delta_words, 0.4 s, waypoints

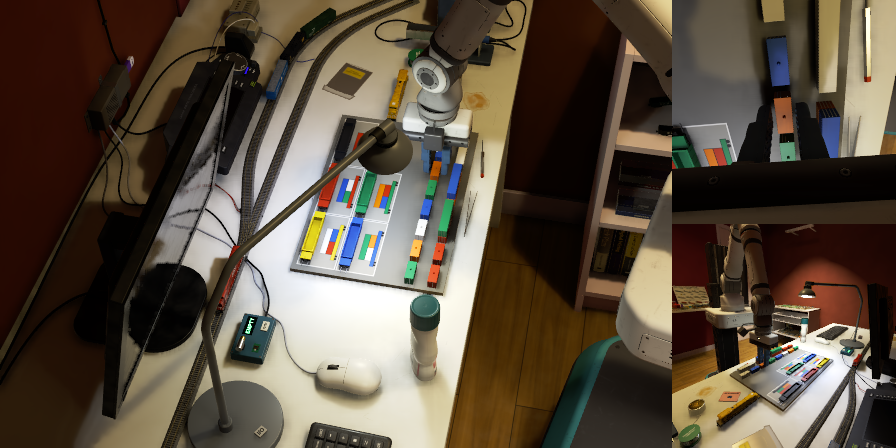R 121 1389 1366, 0 100 -1, 97 0 -23, 20. Base. Camera 1421, -3 75 66, 100 4 0

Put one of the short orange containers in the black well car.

R down 1 tipaway 0 close 3
